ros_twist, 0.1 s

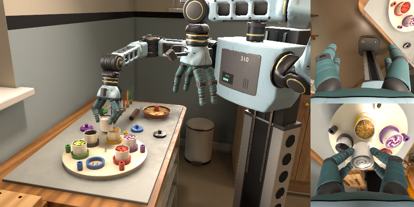R 552 -225 144, 19 18 -96, -66 75 1, 33, tips 19 -24 130, 19 25 131, -19 26 131, -19 -26 131. L 411 140 335, 0 0 -100, 0 -100 0, 112, tips 19 66 131, 19 -66 131, -19 -66 131, -19 66 131. Base. Camera 854 746 561, -44 -83 -33, -89 46 2

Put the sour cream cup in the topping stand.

right_twist: {linear: {x: 0.140, y: 0.191, z: -0.001}, angular: {x: 0.00, y: 0.01, z: -0.36}}
right_gripper: {position: 0.018}
right_thumb: {thumb_x: 0.000, thumb_y: 0.000, thumb_z: 0.000}
right_index: {index_x: 0.000, index_y: 0.000, index_z: 0.000}
right_middle: {middle_x: 0.000, middle_y: 0.000, middle_z: 0.000}
right_ring: {ring_x: 0.000, ring_y: 0.000, ring_z: 0.000}
left_twist: {linear: {x: -0.001, y: 0.004, z: 0.000}, angular: {x: 0.00, y: 0.00, z: 0.00}}
left_gripper: {position: 0.112}
left_thumb: {thumb_x: 0.000, thumb_y: 0.000, thumb_z: 0.000}
left_index: {index_x: 0.000, index_y: 0.000, index_z: 0.000}
left_middle: {middle_x: 0.000, middle_y: 0.000, middle_z: 0.000}
left_ring: {ring_x: 0.000, ring_y: 0.000, ring_z: 0.000}
cmd_vel: {linear: {x: 0.000, y: 0.000}, angular: {z: 0.00}}
